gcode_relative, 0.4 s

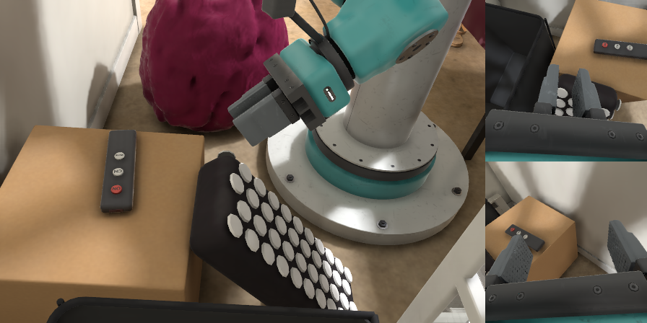R 511 -201 552, 95 15 -27, 17 -98 5, 94. L 561 192 536, 81 -19 -55, -36 -90 -23, 20. Camera 786 485 852, -42 -56 -72, -83 55 6

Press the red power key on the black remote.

T1 G91 G1 X0.0 Y-0.1 Z0.0
T2 G91 G1 X43.1 Y-63.8 Z-42.5 A3.0 B8.1 C-2.1 S0.3
